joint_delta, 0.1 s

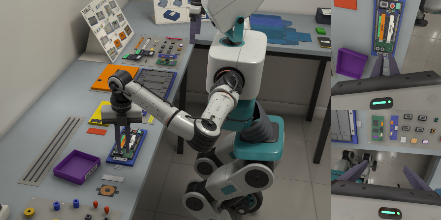R joints 158 79 -120 122 -59 115 -134, 285 -360 964, 0 0 -100, 0 -100 0, 128. L joints 124 88 -103 103 95 -110 -55, 352 498 879, 0 1 -100, -94 -35 0, 17. Torso joints 196. Base. Camera -58 1503 1726, 21 -82 -54, -96 -26 2

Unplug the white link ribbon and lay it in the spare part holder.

R500501500500500500500500 L492496506517507505432500 B500500500
